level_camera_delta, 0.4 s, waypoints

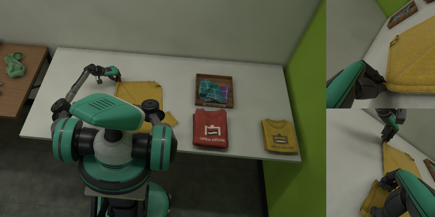R -329 1432 935, 1 100 1, 46 -1 89, 50, tips 15 14 125, 21 79 125, 4 79 125, -12 80 122, -28 82 109. L -264 1434 1215, 24 96 12, -88 26 -40, 0, tips 18 -46 124, 22 -57 127, 5 -46 125, -13 -47 121, -27 -49 109. Base. Camera 2262, 2 82 57, 100 -2 0

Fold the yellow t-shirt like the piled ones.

R499514499500500500499t500500500m500500500r500500500l500500500 L500500500500500500501t502461476i497528487m500510494r500500500l500500500 B500500500
